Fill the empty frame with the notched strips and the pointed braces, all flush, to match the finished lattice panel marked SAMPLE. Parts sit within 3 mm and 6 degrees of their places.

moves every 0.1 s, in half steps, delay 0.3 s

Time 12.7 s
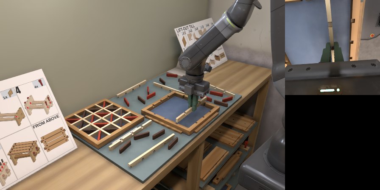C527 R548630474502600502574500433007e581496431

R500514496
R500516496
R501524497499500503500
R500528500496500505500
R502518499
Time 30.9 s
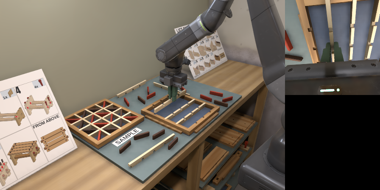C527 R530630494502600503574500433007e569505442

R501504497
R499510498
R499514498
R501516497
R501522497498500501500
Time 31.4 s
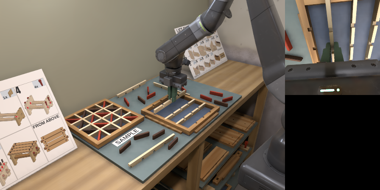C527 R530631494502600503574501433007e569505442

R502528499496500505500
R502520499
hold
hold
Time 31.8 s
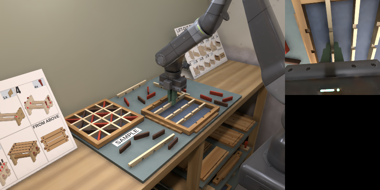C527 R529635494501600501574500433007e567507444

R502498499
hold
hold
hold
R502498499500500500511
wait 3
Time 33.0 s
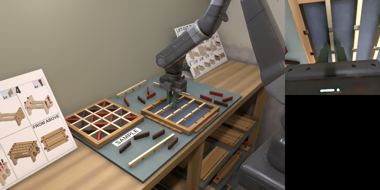C527 R530637494500600500574500433018e566508445

R447462536503498505500
R428478550507498508500
R416490557508498509500
R413496561509498511500
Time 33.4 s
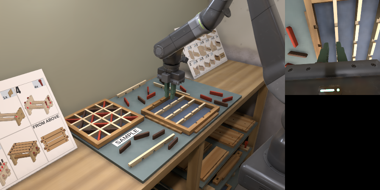C527 R525627497498600501574502433018e569505443

R413498561512498512500
R413498561512498512500
R414498558510498513500
R417500559509496511500
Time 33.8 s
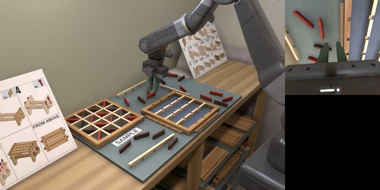C527 R507625510492599507575511435018e562511447

R425502554509496511500
R438508544510498513500
R454512532510498513500
R472516519508498509500
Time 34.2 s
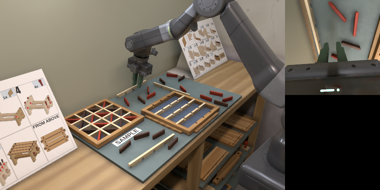C527 R488625522484598513575521438018e553521453

R487514510506500506500
R498508504
hold
R502498499
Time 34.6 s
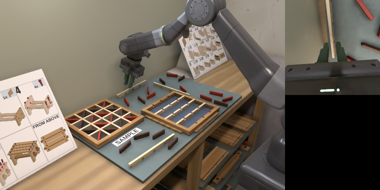C527 R479628529477595519574530440018e548528457

hold
R501504502
R503516505
R502526508500498500500
R502526511
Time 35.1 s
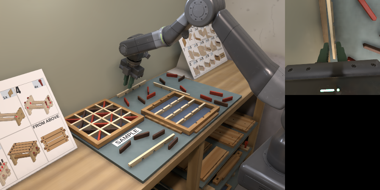C527 R479629529476595520574531440018e548529457

R501522509
R500516504
R499510503
hold
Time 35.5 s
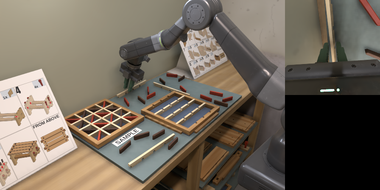C527 R479634531476595519574531441018e547532459

R500502500
R502500499500500500482
hold
hold
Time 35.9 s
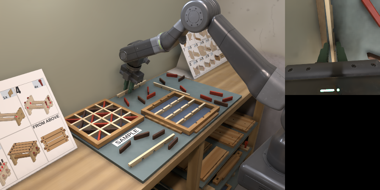C527 R478637532476595519574531441018e546534460

hold
hold
hold
hold
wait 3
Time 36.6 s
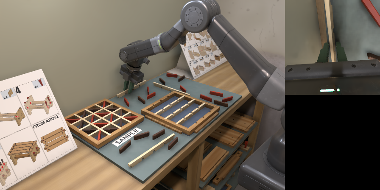C527 R478637532476595519574531441015e546534460

hold
hold
hold
hold
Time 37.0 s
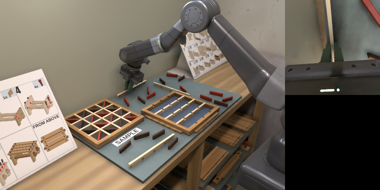C527 R478637532476595519574531441007e545534460

R504466500
R507436496500498500500
R518432480499488498500
R532454460496478498500
R546472445495470496500
R554486438496464493500
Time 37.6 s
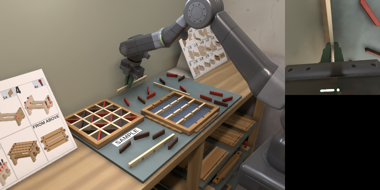C527 R479628531476595519575531442007e548531459

R556494434498462492500
R555498432498460492500
R556498434497460490500
R557500436497462490500
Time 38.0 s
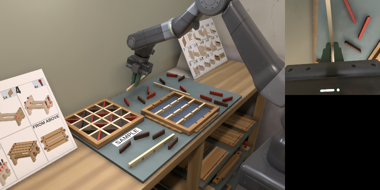C527 R489624519476596511588526461007e555520453

R557500436498462492500
R558498433498462492500
R559498435499462491500
R557500436499462491500
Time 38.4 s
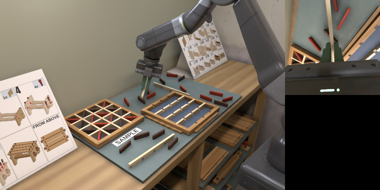C527 R501624505480598503597520488007e561512448

R557500436502462492500
R557498436502462492500
R558498437502462492500
R556500438502462492500
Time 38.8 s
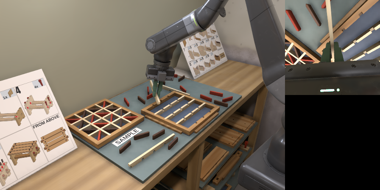C527 R513624491486599498598514516007e568505441

R556504438502460492500
R556506438503460493500
R552512446505462492500
R542518457505464492500
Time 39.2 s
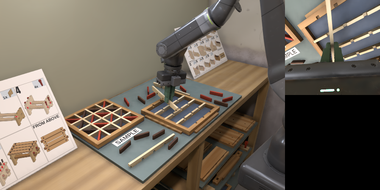C527 R525624478492600497590508544007e574500434

R526524473504466495500
R513522487502472496500
R506512494502484496500
hold
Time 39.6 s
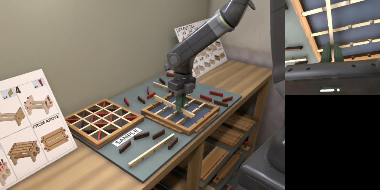C527 R535627467498600499574502567007e578497428

hold
hold
R500508500
R500518500
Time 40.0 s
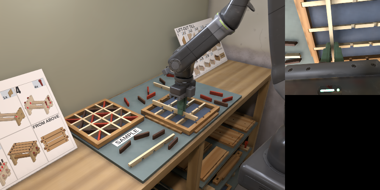C527 R536630466500600500567500575007e576497427

R499520498
R502514499
R504510500
R504504502
R505500501
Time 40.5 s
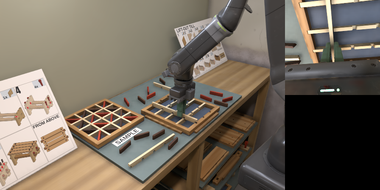C527 R536633466500600500567500575007e574499428

R504500502
R503500501
R502502499
R501508497
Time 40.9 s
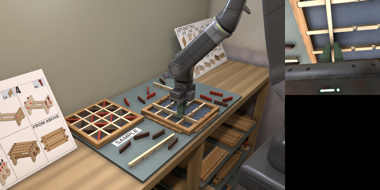C527 R536634467500600500567500574007e573499429

R501514497
hold
R502504499
hold
